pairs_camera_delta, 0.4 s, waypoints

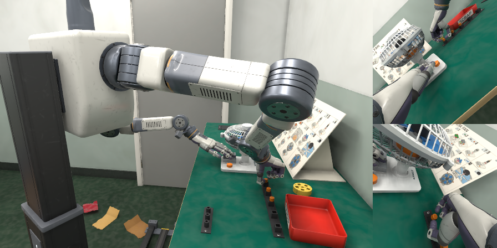R 292 212 915, 6 94 32, 80 -24 56, 11, tips 17 29 106, 18 66 108, 6 44 74, -10 40 66, -21 39 59. L 106 172 1114, 19 95 24, -94 10 34, 30, tips 56 -104 74, 27 -143 97, 4 -155 100, -18 -145 98, -40 -122 85. Base. Camera 1356, -1 -96 -29

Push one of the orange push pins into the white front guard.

R: position x=+3 y=+2 z=+2 rotation rx=-0.1 ry=-0.1 rz=+0.2 grip=-8 thumb thumb_x=+0 thumb_y=+5 thumb_z=+0 index index_x=+1 index_y=-7 index_z=+0 middle middle_x=+0 middle_y=+0 middle_z=-1 ring ring_x=+0 ring_y=+1 ring_z=-1 little little_x=+0 little_y=+0 little_z=+0 | L: position x=-8 y=+29 z=+11 rotation rx=+1.6 ry=-2.4 rz=+8.8 grip=-15 thumb thumb_x=+0 thumb_y=+0 thumb_z=+0 index index_x=-1 index_y=+13 index_z=+12 middle middle_x=+2 middle_y=+30 middle_z=+23 ring ring_x=+1 ring_y=+6 ring_z=+6 little little_x=+0 little_y=-1 little_z=+0 | base forward=+0 left=+0 turn_left=+0.0
